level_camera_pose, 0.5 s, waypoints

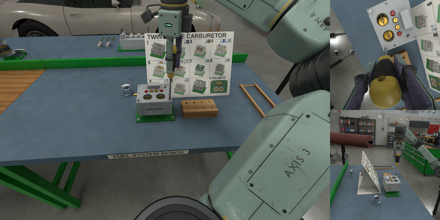R 20 215 420, 0 100 0, 30 0 95, 30. Base. Head 13 45. Camera 1335, 0 70 71, 100 0 0
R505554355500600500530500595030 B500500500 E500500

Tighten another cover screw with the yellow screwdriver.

R505552355500600500473500596022
